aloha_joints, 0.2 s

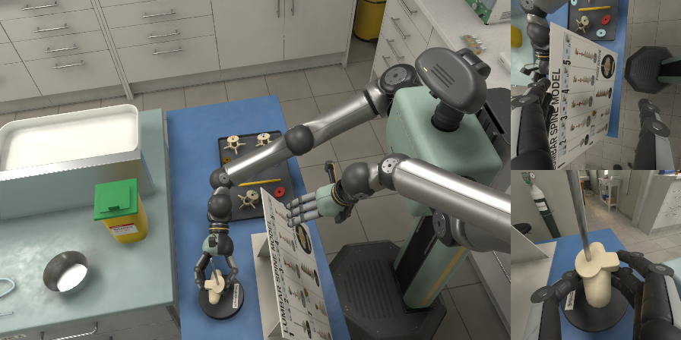R joints 60 -3 -42 41 -58 4 111, 684 201 81, 13 91 -39, 99 -14 0, 35, tips 0 -26 145, 23 38 147, 0 27 148, -23 28 147. L joints 1 142 35 138 -34 38 -172, 393 147 323, 25 -26 -93, -97 -4 -25, 126, tips 0 76 145, 23 -74 147, 0 -74 147, -23 -74 147. Torso joints 717. Base. Camera 571 718 1274, -3 -61 -79, -99 10 -4
[0.011, 2.479, 0.603, 2.403, -0.599, 0.655, -3.007, 1.00, 0.000, 0.076, 0.145, 0.023, -0.074, 0.147, 0.000, -0.074, 0.147, -0.023, -0.074, 0.147, 1.048, -0.045, -0.732, 0.712, -1.019, 0.078, 1.941, 0.27, 0.000, -0.026, 0.145, 0.023, 0.038, 0.147, 0.000, 0.027, 0.148, -0.023, 0.028, 0.147, 0.717, 0.000, 0.000, 0.000]

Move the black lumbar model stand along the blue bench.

[0.012, 2.479, 0.604, 2.405, -0.599, 0.655, -3.005, 1.00, 0.000, 0.076, 0.145, 0.023, -0.074, 0.147, 0.000, -0.074, 0.147, -0.023, -0.074, 0.147, 1.045, -0.044, -0.730, 0.719, -1.020, 0.076, 1.944, 0.13, 0.000, -0.002, 0.135, 0.023, 0.023, 0.145, 0.000, 0.011, 0.142, -0.023, 0.012, 0.143, 0.717, 0.000, 0.000, 0.000]
